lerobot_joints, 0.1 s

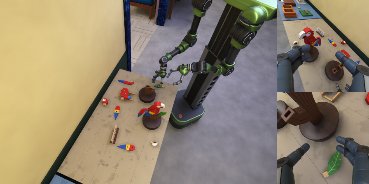R joints -12 -8 89 63 -52 57, 513 -38 95, 59 23 -78, 10 -97 -21, 63, tips 0 -40 145, 12 39 147, -12 39 147. L joints -1 -17 138 39 -59 82, 527 172 396, 86 10 -50, 19 -97 13, 59, tips 0 39 145, 12 -38 147, -12 -38 147. Torso joints 822. Base. Camera 1112 791 1366, -26 -52 -82, -91 41 2
{"right_j1.pos": -11.6, "right_j2.pos": -8.5, "right_j3.pos": 89.0, "right_j4.pos": 62.5, "right_j5.pos": -52.5, "right_j6.pos": 57.2, "right_grip.pos": 50, "right_thumb_x.pos": 0.0, "right_thumb_y.pos": -40.4, "right_thumb_z.pos": 145.5, "right_index_x.pos": 11.5, "right_index_y.pos": 39.3, "right_index_z.pos": 146.9, "right_middle_x.pos": -11.5, "right_middle_y.pos": 39.3, "right_middle_z.pos": 146.6, "left_j1.pos": -0.7, "left_j2.pos": -16.9, "left_j3.pos": 138.0, "left_j4.pos": 39.1, "left_j5.pos": -58.6, "left_j6.pos": 81.8, "left_grip.pos": 47, "left_thumb_x.pos": 0.0, "left_thumb_y.pos": 38.8, "left_thumb_z.pos": 145.2, "left_index_x.pos": 11.5, "left_index_y.pos": -37.5, "left_index_z.pos": 146.5, "left_middle_x.pos": -11.5, "left_middle_y.pos": -37.8, "left_middle_z.pos": 146.7, "t1.pos": 822.3, "forward.pos": 0.0, "left.pos": 0.0, "turn_left.pos": 0.0}

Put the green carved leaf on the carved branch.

{"right_j1.pos": -13.7, "right_j2.pos": -8.5, "right_j3.pos": 91.4, "right_j4.pos": 54.2, "right_j5.pos": -50.7, "right_j6.pos": 75.0, "right_grip.pos": 50, "right_thumb_x.pos": 0.0, "right_thumb_y.pos": -40.6, "right_thumb_z.pos": 145.5, "right_index_x.pos": 11.5, "right_index_y.pos": 39.4, "right_index_z.pos": 146.8, "right_middle_x.pos": -11.5, "right_middle_y.pos": 39.7, "right_middle_z.pos": 146.7, "left_j1.pos": -0.7, "left_j2.pos": -16.9, "left_j3.pos": 138.0, "left_j4.pos": 39.1, "left_j5.pos": -58.6, "left_j6.pos": 81.8, "left_grip.pos": 47, "left_thumb_x.pos": 0.0, "left_thumb_y.pos": 39.1, "left_thumb_z.pos": 145.1, "left_index_x.pos": 11.5, "left_index_y.pos": -37.4, "left_index_z.pos": 146.6, "left_middle_x.pos": -11.5, "left_middle_y.pos": -38.1, "left_middle_z.pos": 146.8, "t1.pos": 822.3, "forward.pos": 0.0, "left.pos": 0.0, "turn_left.pos": 0.0}
